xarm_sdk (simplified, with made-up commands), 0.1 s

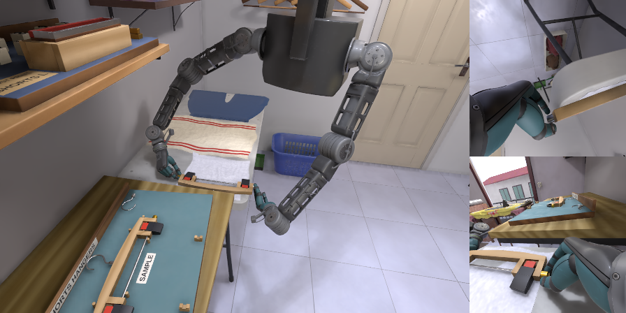R 403 -374 756, -22 63 -74, 95 32 -1, 3, tips 15 34 124, 16 60 126, 7 45 63, -10 43 56. L 281 -42 747, -61 -69 40, 40 17 90, 11, tips 15 -28 124, 15 -66 125, 6 -43 74, -10 -41 66. Base. Camera 1095 288 1500, -73 -39 -56, -50 87 4
right.set_servo_cartesian([402.9, -374.2, 755.6, -179.3, -42.0, 108.3])
right.set_gripper_position(27)
right.move_thumb(15.2, 34.4, 124.5)
right.move_index(15.7, 59.7, 125.5)
right.move_middle(6.8, 45.4, 62.7)
right.move_ring(-10.1, 43.3, 55.6)
left.set_servo_cartesian([281.2, -42.0, 746.7, 66.1, 9.9, -45.9])
left.set_gripper_position(101)
left.move_thumb(15.2, -28.1, 124.0)
left.move_index(15.0, -66.2, 125.5)
left.move_middle(6.4, -43.0, 73.6)
left.move_ring(-9.8, -40.7, 65.8)
base.move(0.0, 0.0, 0.0)

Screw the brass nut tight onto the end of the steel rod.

right.set_servo_cartesian([402.5, -374.2, 755.8, -179.3, -42.0, 108.3])
right.set_gripper_position(0)
right.move_thumb(16.9, 45.5, 121.0)
right.move_index(17.1, 48.3, 122.1)
right.move_middle(6.8, 45.5, 62.8)
right.move_ring(-10.0, 43.3, 55.5)
left.set_servo_cartesian([281.1, -42.1, 746.6, 66.1, 9.9, -45.9])
left.set_gripper_position(45)
left.move_thumb(15.2, -32.1, 124.0)
left.move_index(16.0, -61.2, 125.5)
left.move_middle(5.9, -43.3, 73.6)
left.move_ring(-9.8, -40.6, 65.9)
base.move(-0.1, 0.0, 0.0)
